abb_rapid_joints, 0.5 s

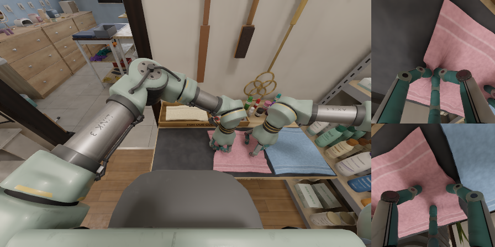R joints 105 62 -124 120 -116 79 4, 403 -321 22, 0 3 -100, -86 -50 -1, 54, tips 0 -34 147, 32 19 148, -28 17 146. L joints 99 -15 -116 84 -98 72 44, 405 -166 17, 1 -4 -100, 87 -49 2, 2, tips 0 10 143, 7 -6 142, -7 2 140. Torso joints 268. Base. Head 0 49. Camera 104 -2 540, 66 0 -75, 0 -100 0
T_ROB_R: MoveAbsJ [104.5,61.7,-123.9,119.6,-115.8,79.0,3.7], vmax, fine, tool0;
T_ROB_R: g_MoveTo 53.8;
T_ROB_R: Set_thumb [0.0,-34.0,146.8];
T_ROB_R: Set_index [32.5,19.5,148.1];
T_ROB_R: Set_middle [-28.3,16.8,146.4];
T_ROB_L: MoveAbsJ [98.6,-14.5,-115.5,83.7,-98.4,72.4,44.0], vmax, fine, tool0;
T_ROB_L: g_MoveTo 2.0;
T_ROB_L: Set_thumb [0.0,9.9,142.6];
T_ROB_L: Set_index [6.8,-6.3,142.3];
T_ROB_L: Set_middle [-7.5,2.2,140.5];
Set_torso [267.7];
Set_base [0.0,0.0,0.0];
Set_head [0.0,48.6];

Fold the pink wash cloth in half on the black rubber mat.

T_ROB_R: MoveAbsJ [105.7,65.9,-122.8,118.2,-111.4,78.5,-2.8], vmax, fine, tool0;
T_ROB_R: g_MoveTo 55.2;
T_ROB_R: Set_thumb [0.0,-34.3,146.3];
T_ROB_R: Set_index [31.4,18.5,146.8];
T_ROB_R: Set_middle [-29.0,17.2,146.4];
T_ROB_L: MoveAbsJ [98.6,-14.4,-115.5,83.8,-98.4,72.4,44.2], vmax, fine, tool0;
T_ROB_L: g_MoveTo 17.8;
T_ROB_L: Set_thumb [0.0,-10.1,129.6];
T_ROB_L: Set_index [-18.1,10.6,120.9];
T_ROB_L: Set_middle [17.5,10.1,121.8];
Set_base [-0.1,0.0,0.0];
